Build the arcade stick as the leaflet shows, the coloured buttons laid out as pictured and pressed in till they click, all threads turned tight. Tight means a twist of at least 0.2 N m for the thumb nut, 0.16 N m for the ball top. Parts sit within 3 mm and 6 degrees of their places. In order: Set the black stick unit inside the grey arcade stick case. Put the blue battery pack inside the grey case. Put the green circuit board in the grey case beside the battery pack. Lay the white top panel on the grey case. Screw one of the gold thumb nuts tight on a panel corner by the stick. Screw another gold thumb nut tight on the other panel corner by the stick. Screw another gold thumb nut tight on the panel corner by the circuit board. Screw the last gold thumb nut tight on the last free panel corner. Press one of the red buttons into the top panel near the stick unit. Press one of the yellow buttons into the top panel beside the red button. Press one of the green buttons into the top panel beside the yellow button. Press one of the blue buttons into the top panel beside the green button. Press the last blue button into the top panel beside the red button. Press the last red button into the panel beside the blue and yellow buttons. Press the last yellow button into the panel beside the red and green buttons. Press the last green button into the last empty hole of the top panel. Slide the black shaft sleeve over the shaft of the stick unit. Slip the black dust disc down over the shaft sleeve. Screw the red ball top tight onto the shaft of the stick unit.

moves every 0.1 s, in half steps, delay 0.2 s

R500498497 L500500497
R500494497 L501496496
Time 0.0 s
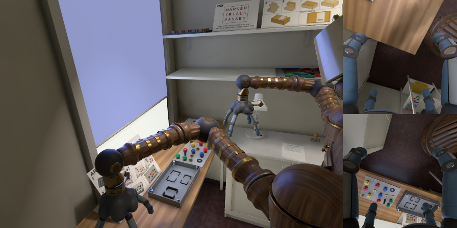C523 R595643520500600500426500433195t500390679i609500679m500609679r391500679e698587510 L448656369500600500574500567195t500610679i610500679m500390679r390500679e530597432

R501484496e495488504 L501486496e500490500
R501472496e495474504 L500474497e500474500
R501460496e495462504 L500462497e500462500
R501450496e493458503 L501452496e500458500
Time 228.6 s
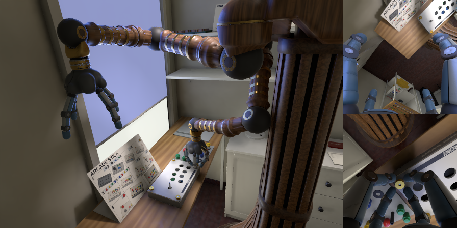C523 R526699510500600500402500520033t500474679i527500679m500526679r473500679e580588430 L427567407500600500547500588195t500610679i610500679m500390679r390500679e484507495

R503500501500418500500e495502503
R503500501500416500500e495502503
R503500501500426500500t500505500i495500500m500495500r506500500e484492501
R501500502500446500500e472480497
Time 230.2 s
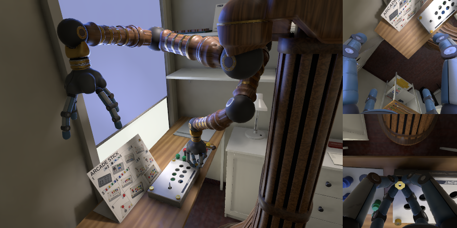C523 R526699510500600500403500474018t500481679i520500679m500519679r481500679e563575429 L427567407500600500547500588195t500610679i610500679m500390679r390500679e484507495

R503498501500602500500
R501498502500598500500
R501498502500594500500e450464529
R501498502500592500500e483490511
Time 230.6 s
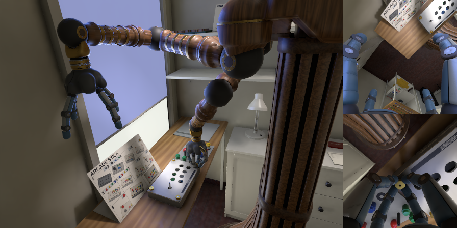C523 R526699510500600500413500549018t500481679i519500679m500519679r482500679e543559435 L428567407500600500547500588195t500610679i610500679m500390679r390500679e484507495

R503498501500592500500e497500502
R503498501500592500500e497500502
R501498502500592500500e498504504
R501498502500592500500e498502504
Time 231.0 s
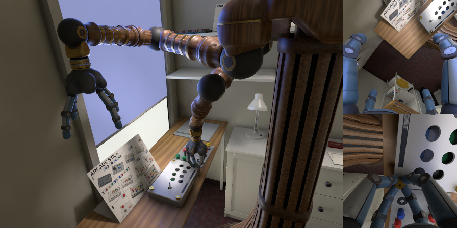C523 R526699510500600500466500594018t500481679i519500679m500519679r482500679e537554438 L428567407500600500547500588195t500610679i610500679m500390679r390500679e484507495

R501498502500592500500e498500501
R501498502500592500500e497500502
R501498502500592500500e497500502
R501498502501592502500e500500500
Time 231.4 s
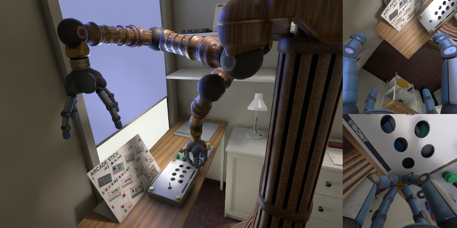C523 R526699510501600500535500594018t500481679i519500679m500519679r481499679e537554438 L428567407500600500547500588195t500610679i610500679m500390679r390500679e484507495

R501498502501592502500e500500500
R501498502500592500500e498500501
R502498503500592500500e496502505
R502498503500592500500e497500502
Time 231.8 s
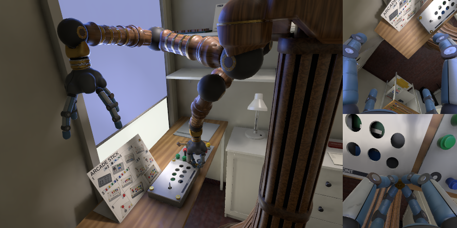C523 R526699510500600500588500548018t500481679i519500679m500519679r481500679e537554438 L428567407500600500547500588195t500610679i610500679m500390679r390500679e484507495

R502498503500592500500r512499493e498500501
R502498503501592502500e498500501
R502498503501590502500t500507496i491501495m500491495r510499494e498500501
R502498503500578500500t500502498i497500498m500496498r504500498e498500501
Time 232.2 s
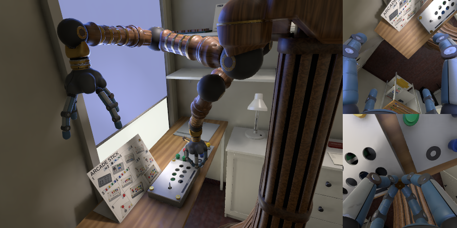C523 R526699510500600500598500480018t500481679i519500679m500519679r481500679e537554438 L428567407500600500547500588195t500610679i610500679m500390679r390500679e484507495

R502498503500558500500t500499500i501500500m500501500r500501500e504506499
R504498502500514500500t500499500i501500500m500501500r499500500e540532477
R504498502500468500500t500498500i502500500m500501500r498499500e570556464
R503500501500430500500t500497500i502500500m500502500r498499500
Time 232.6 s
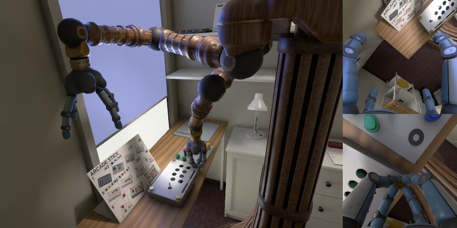C523 R526699510500600500576500435021t500480679i521500679m500521679r480501679e537554438 L428567408500600500547500588195t500610679i610500679m500390679r390500679e484507495

R503500501501408502500t500495500i505500500m500505499r495500499e586572473
R503500501499406503500t500495500i505500500m500506499r494500499
R504500502498412501500m500504500r496500500e562554492
R504500502498410501500
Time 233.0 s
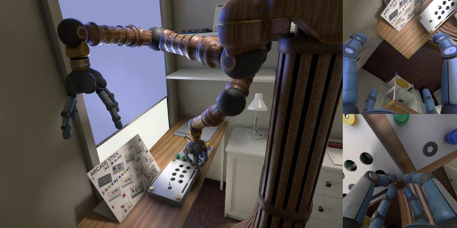C523 R526699510500600500599500484028t500476679i524500679m500524679r477500679e554567430 L428567407500600500547500588195t500610679i610500679m500390679r390500679e484507495

R501500502498404501500
R503500501500404500500e583572509
R503500501500410500500
R503500501498416501500e532534512
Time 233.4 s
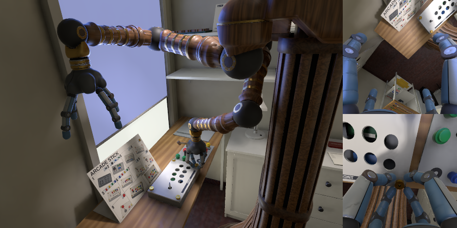C523 R526699510501600500585499553034t500474678i526500679m500527679r473500679e570580429 L427567408500600500547500588195t500610679i610500679m500390679r390500679e484507495

R503500501498418501500e499506506
R501500502498416501500e494500502
R501500502498416501500e497502502
R503498501500416500500e497502502
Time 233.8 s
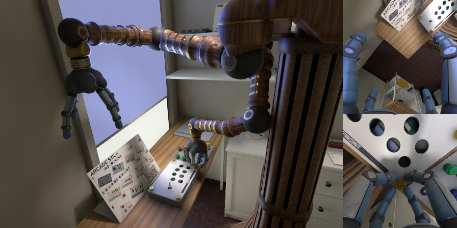C523 R526699510500600500535500594034t500474678i526500679m500527679r473500679e580589430 L428566408500600500547500588195t500610679i610500679m500390679r390500679e484507495

R503498501500416500500e496500501
R503498501500416500500e494500502
R503500501500416500500e495500503
R503500501500416500500e498502504
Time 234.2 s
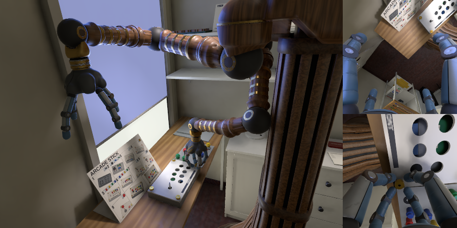C523 R526699510500600500472500596034t500474678i526500679m500527679r473500679e581589430 L428567407500600500547500588195t500610679i610500679m500390679r390500679e484507495

R503500501500416500500e498504504
R503498501500416500500e497502502
R503498501500416500500e494500502
R503500501500416500500e492500503
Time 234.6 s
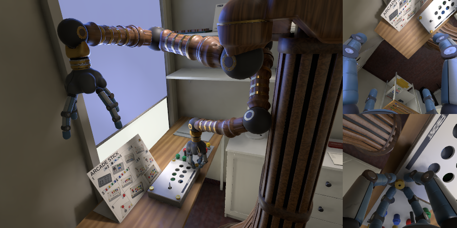C523 R526699510500600500420500559034t500474678i526500679m500527679r473500679e581589430 L428567407500600500547500588195t500610679i610500679m500390679r390500679e484507495

R503500501500418500500e495502503
R503498501500418500500e498504504
R504498502500418500500e488496501
R504500502500420500500e484492501
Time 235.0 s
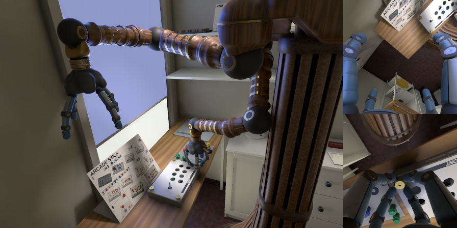C523 R526699510500600500400500500034t500474678i526500679m500527679r473500679e581589430 L428567407500600500547500588195t500610679i610500679m500390679r390500679e484507495

R503500501500422500500t500503500i497500500m500496500r503500500e483490500
R502500499500432500500t500504500i495500500m500495500r505500500e479488497
R503498501500448500500t500504500i495500500m500495500r505500500e479486497
R503498501500470500500t500504500i495500500m500495500r505500500
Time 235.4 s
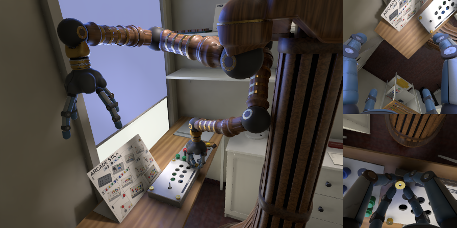C523 R526699510500600500418500443030t500475679i525500679m500525679r475500679e580588430 L428567407500600500547500588195t500610679i610500679m500390679r390500679e484507495

Rt500504501i495500500m500494500r505500500e491498501
Rt500504501i494500500m500494500r506500500
Rt500501499i497500498m500497498r503500498
R503502501500506500500t500504497i493500496m500493496r507500496e486492500
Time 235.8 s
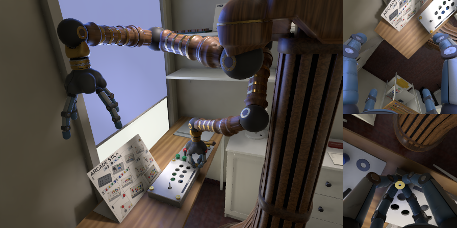C523 R526699510500600500430500428021t500479679i521500680m500520680r480500680e578586429 L428567407500600500547500588195t500610679i610500679m500390679r390500679e484507495

R503502501500526500500t500507495i489500493m500488493r511500493e457468498
R504500502500550500500i487500493m500487493r512500493
R502500503500576500500t500507496e421440501
R504498502502594499500i488500494r511500494
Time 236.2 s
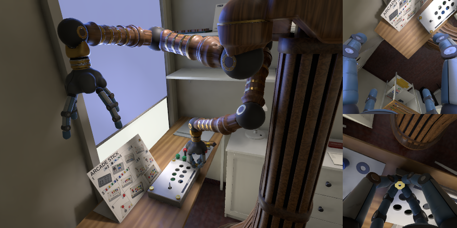C523 R526699510500600500421500439019t500480678i519500679m500519679r481500679e573583429 L428566407500600500547500588195t500610679i610500679m500390679r390500679e484507495

R503498501502602499500m500489494
R503498501500602500500e401426526
R504498502500602500500
R504498502502600499500
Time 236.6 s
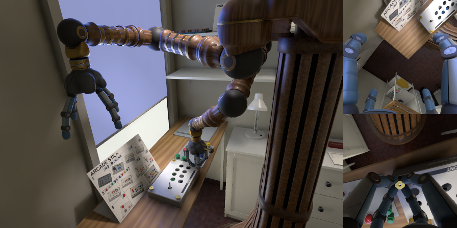C523 R526699510500600500400500505019t500480678i519500679m500519679r481500678e556569430 L427567407500600500547500588195t500610679i610500679m500390679r390500679e484507495

R503498501502596499500e434452538
R503498501500594500500e465478524
R503498501500592500500e488494508
R503498501500592500500e496502505
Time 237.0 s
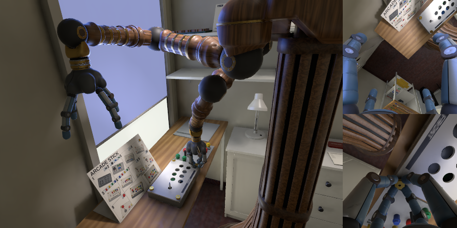C523 R526699510500600500431500572019t500480678i519499679m500519679r481499678e538555437 L427567408500600500547500588195t500610679i610500679m500390679r390500679e484507495

R503498501500592500500e498500501
R503498501500592500500e497498502
R503498501500592500500e496502505
R501498502500592500500e497500502
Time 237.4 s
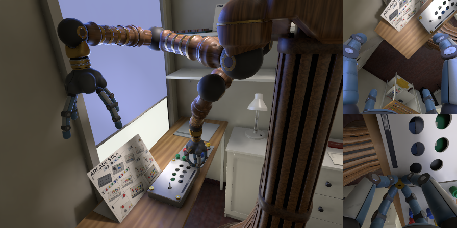C523 R526700510500600500494500600019t500480678i519500679m500519679r481499678e537554438 L428567407500600500547500588195t500610679i610500679m500390679r390500679e484507495

R503498501500592500500e498500501
R503498501500592500500e497498502
R503498501500592500500e496500505
R501498502500592500500e497500502
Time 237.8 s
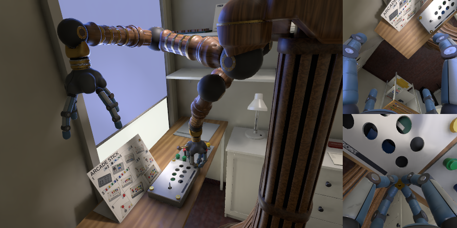C523 R526700510500600500560500580019t500480678i519500679m499519679r481499678e537554438 L428567407500600500547500588195t500610679i610500679m500390679r390500679e484507495

R501498502500592500500e497500502
R503498501501592502500e497498502
R501498502501592502500e498502504
R501498502500592500500e497500502
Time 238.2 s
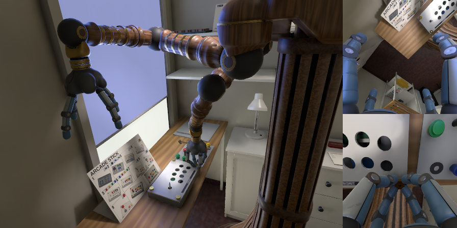C523 R526700510500600500598500522019t500480678i519500678m499519679r481500679e537554438 L428567407500600500547500588195t500610679i610500679m500390679r390500679e484507495

R501498502500592500500e497500502
R501498502500584500500t500504498i494500497m500494497r506500497e498500501
R501498502500570500500t500499500i499500500m500499500r500499500e498502504
R501498502501534502500i501500500m500501500r499500500e521518488
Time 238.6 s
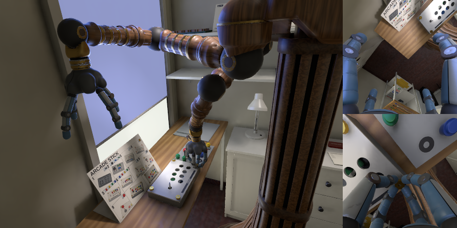C523 R526700510500600500589500454019t500480678i519500679m500519679r481500679e537554438 L428567407500600500547500588195t500610679i610500679m500390679r390500679e484507495

R501498502501486502500t500498500i501500500r499500500e559548469
R503500501498444501500t500498500i502500499m499501499r498500499
R504500499498414501500t500497500i503500499m499502499r497500499e585570471
R504500502500404500500t500496500i506500500m500506499r495500500
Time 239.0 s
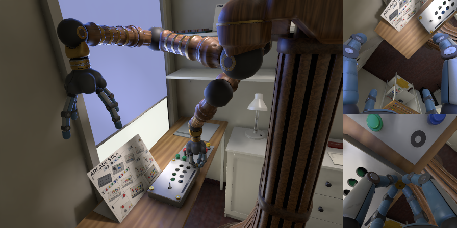C523 R526699510501600500584500445023t500479678i521500679m500522680r479500679e543559434 L427567408500600500547500588195t500610679i610500679m500390679r390500679e484507495

R504500502501408502500m500505500e567556488
R503500501498412501500t500497501
R501500502498408501500
R503500501498404501500e585574508
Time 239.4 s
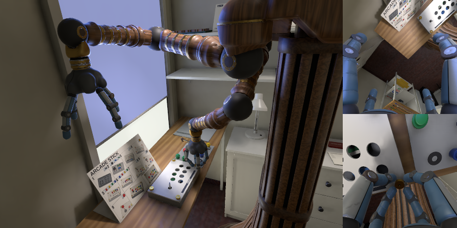C523 R526699510501600500599499512032t500474678i526500679m499526678r474500679e560572429 L428567407500600500547500588195t500610679i610500679m500390679r390500679e484507495

R503500501498408501500
R503500501498414501500e549548512
R504500502498416501500e514518507
R501500502498416501500e497502502
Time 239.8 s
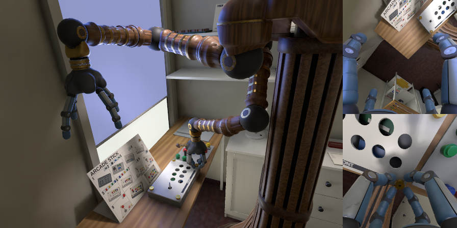C523 R526699510501600500568499574034t500473679i527500679m499527679r474500679e578586430 L428567407500600500547500588195t500610679i610500679m500390679r390500679e484507495

R501500502500416500500e494498502
R503500501500416500500e494500502
R503498501500416500500e496500501
R503498501500416500500e497502502
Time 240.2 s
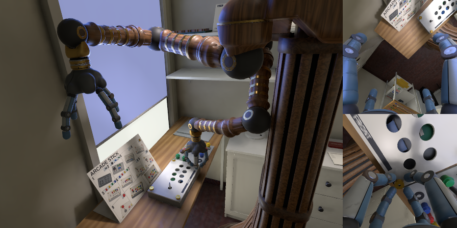C523 R526699510500600500510500600033t500473679i527500679m499527679r474500679e580589430 L427567407500600500547500588195t500610679i610500679m500390679r390500679e484507495

R503500501500416500500e498504504
R503500501500416500500e498502504
R503500501500416500500e494500502
R503500501500416500500e492500503
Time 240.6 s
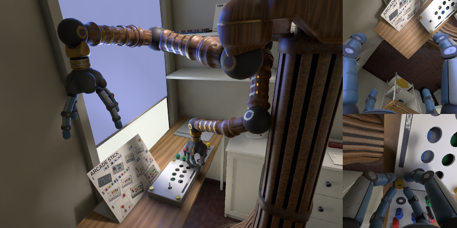C523 R526699510500600500448500585034t500473679i527500679m499527679r474500679e581589430 L428567407500600500547500588195t500610679i610500679m500390679r390500679e484507495

R503498501500416500500e495502503
R503498501500416500500e498504504
R503500501500418500500e498504504
R503500501500418500500e495502503
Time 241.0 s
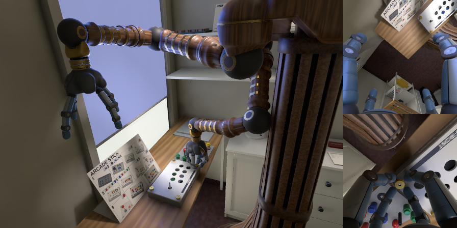C523 R526699510500600500407500537034t500473679i526500679m499527679r474500679e581589430 L427567407500600500547500588195t500610679i610500679m500390679r390500679e484507495

R503498501500420500500e491498501
R503498501500420500500e483492500
R503500501500420500500t500502500i499500500m501499500r501500500e483490500
R503500501500428500500t500506500i495500500m501496500r505500500e480488499
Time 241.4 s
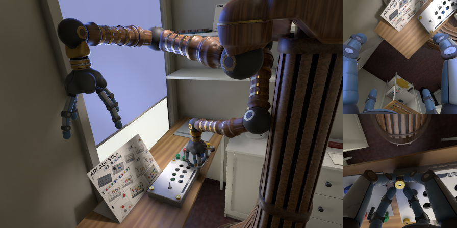C523 R526699510500600500403500475034t500473679i527500679m499527679r474500679e581589430 L428567408500600500547500588195t500610679i610500679m500390679r390500679e484507495

R503498501500438500500e479486497
R503498501500460500500t500506500i495500500m500495500r505500500e483490500
Rt500506500i495500500m500495500r505500500
R503500501500498500500t500501499i495500500m500495500r505500500
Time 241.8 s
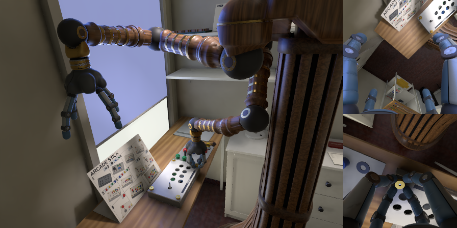C523 R526699510500600500428500431025t500478679i523500679m500523679r478500679e578586429 L428567407500600500547500588195t500610679i610500679m500390679r390500679e484507495

Rt500502499i498500500m500499500r501500500
Rt500506497i494500497m500495497r505500497
R503500501500518500500t500509496i490500494m500491495r510500494e466476496
R503500501500540500500t500511495i487500493m500488494r513500493e441454494
R501500502500566500500t500509495m500488493
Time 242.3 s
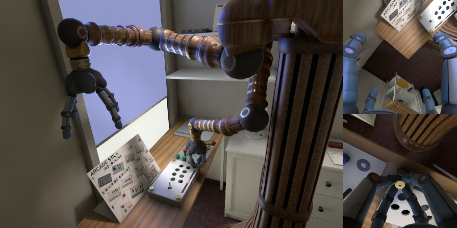C523 R526699510500600500430500429021t500480680i521500680m500521679r480500679e577586429 L428567407500600500547500588195t500610679i610500679m500390679r390500679e484507495

R501498502501588502500i489499494e413434504
R501498502501600502500
R501498502500604500500m500489495r511500494
R501498502500604500500e402424533
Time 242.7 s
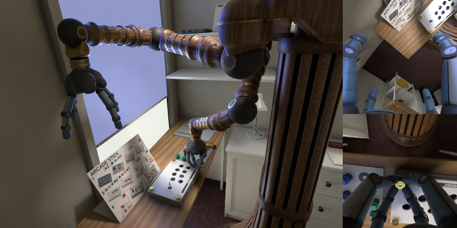C523 R526699510500600500405500468019t500482679i520500679m500520678r481500679e562574429 L428567407500600500547500588195t500610679i610500679m500390679r390500679e484507495

R501498502500602500500
R501498502500600500500e420442542
R501498502500596500500e453466527
R501498502500594500500e480488513
